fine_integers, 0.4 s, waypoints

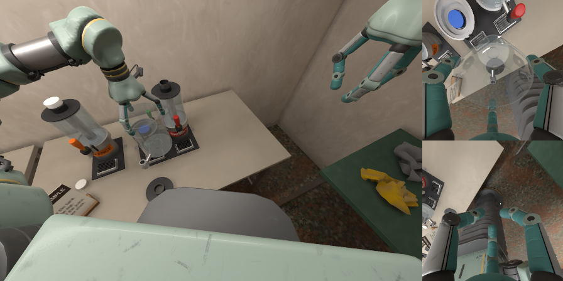R 382 -251 1353, 0 0 -100, -82 -58 0, 32, tips 0 -24 147, 21 12 146, -21 12 146. L 430 286 1176, 0 0 -100, 43 -90 0, 123, tips 0 71 147, 59 -35 147, -60 -35 147. Base. Camera 99 8 1526, 58 6 -81, 10 -100 0
38225,-25118,135309,-27895,14398,-9,3198,0,-2447,14673,2051,1190,14641,-2058,1192,14632,42967,28605,117644,30597,6956,-19,12309,0,7116,14693,5863,-3480,14712,-5964,-3529,14722,0,0,0

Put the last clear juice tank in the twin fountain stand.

38286,-25107,135286,-27905,14401,5,3190,0,-2446,14671,2082,1199,14651,-2001,1282,14575,53949,40236,120614,27801,14657,-15,10811,0,5343,14868,3502,-2041,14793,-3589,-2104,14888,-1,2,3
